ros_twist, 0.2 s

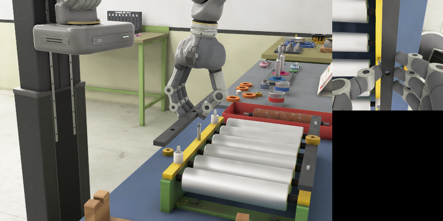R 557 -142 977, -9 -1 -100, -98 -18 9, 18, tips 0 -22 174, 30 19 178, 0 19 178, -30 20 178. Base. Camera 995 -951 1248, -52 81 -29, 84 54 1

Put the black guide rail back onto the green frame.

twist: {linear: {x: 0.048, y: 0.007, z: -0.044}, angular: {x: 0.00, y: 0.00, z: 0.00}}
gripper: {position: 0.003}
thumb: {thumb_x: 0.000, thumb_y: 0.000, thumb_z: 0.000}
index: {index_x: 0.000, index_y: 0.000, index_z: 0.000}
middle: {middle_x: 0.000, middle_y: 0.000, middle_z: 0.000}
ring: {ring_x: 0.000, ring_y: 0.000, ring_z: 0.000}
cmd_vel: {linear: {x: 0.000, y: 0.000}, angular: {z: 0.00}}
